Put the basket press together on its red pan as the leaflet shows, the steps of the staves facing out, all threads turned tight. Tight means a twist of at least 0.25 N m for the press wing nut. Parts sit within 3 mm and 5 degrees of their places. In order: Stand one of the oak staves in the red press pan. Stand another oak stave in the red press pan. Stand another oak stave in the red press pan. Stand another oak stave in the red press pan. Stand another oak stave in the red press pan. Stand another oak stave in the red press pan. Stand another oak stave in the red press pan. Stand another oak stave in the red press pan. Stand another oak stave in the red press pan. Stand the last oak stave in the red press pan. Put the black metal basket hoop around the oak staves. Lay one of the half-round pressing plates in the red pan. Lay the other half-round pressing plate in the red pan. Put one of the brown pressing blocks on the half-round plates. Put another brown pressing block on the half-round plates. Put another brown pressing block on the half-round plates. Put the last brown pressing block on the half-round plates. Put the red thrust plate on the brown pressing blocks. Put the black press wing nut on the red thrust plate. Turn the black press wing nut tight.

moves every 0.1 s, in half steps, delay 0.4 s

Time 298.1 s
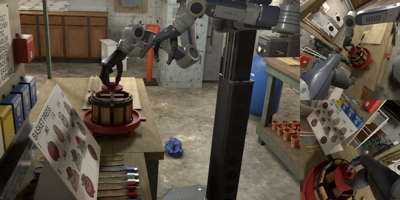C519 R464600584499600498419498442022t515528625i525565626m507566625r490543556l478542551e548580636 L516565549501600500586499449066t515469624i521419625m504355610r485371611l468387597e613522524

R502506504
R502506504
R502506504
R502508504
R502506504
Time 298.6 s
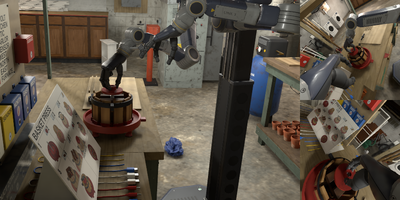C519 R464603584499600498419498442022t515528625i525565626m507566625r490543556l478542551e548581637 L516565549501600500586499449066t515469624i521419625m504355610r485371611l468387597e613522524

R501506503
R501508503
R502508504
R503506502
R503504502
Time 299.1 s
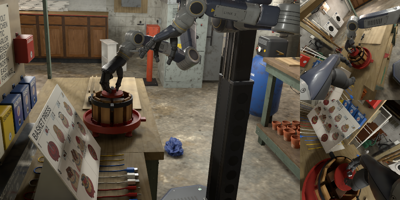C519 R464606584499600497419498442022t515528625i525565626m507566625r490543556l478542551e548582638 L516565549501600500586499449066t515469624i521419625m504355610r485371611l468387597e613522524

hold
R501496503
hold
hold
hold
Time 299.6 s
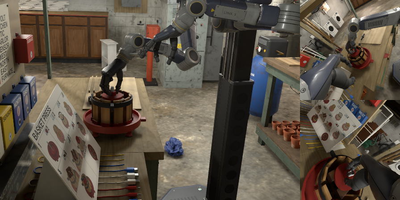C519 R464609584499600497419498442022t515528624i525565626m507566625r490543556l478542551e548583639 L516565549501600500586499449066t515469624i521419625m504355610r485371611l468387597e613522524

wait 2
R503498502t503526491i497486495m499487494
Rt501510498i499495499m499495499
Rt500499500i500501500m500501500
Rt500498500i500502500m500502500
Rt500497500i500503500m501503500
Rt500496500i500504500m500504500
Rt500491500i500509500m500509500r500499502l500499501
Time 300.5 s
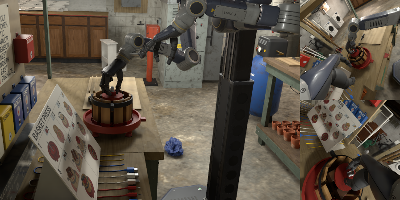C519 R464608584499600497419498442024t515527625i525566626m506567626r490543556l478542551e548583639 L516565549501600500586499449066t515469624i521419625m504355610r485371611l468387597e613522524

Rt500493500i499507500m500506500r500498506l501498505
Rm500503500r500498504l500499504
Rr500497504l500499503
Rr500498504l501498503
hold
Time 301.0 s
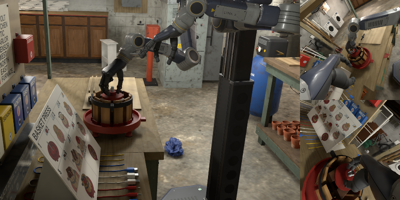C519 R464608584499600497419498442041t515519625i524575626m507576626r490542558l478541552e548583639 L516565549501600500586499449066t515469624i521419625m504355610r485371611l468387597e613522524

R501496503l501499503
R501470503r500501502
R500440504
R497418512l500501501
R493412524500504500500
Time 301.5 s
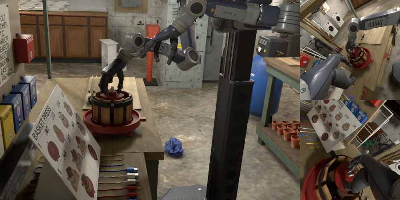C519 R464608584499600498419498442043t515518625i524576626m507576626r490539564l479538558e548583639 L516565549501600500586499449066t515469624i521419625m504355610r485371611l468387597e613522524

R481448551501510498500r500500501e485480486
R468494579501514498500e488504504
R464528590501516498500e490522520
R464544590500516500500e491528527
R463548588500516500500e491530530
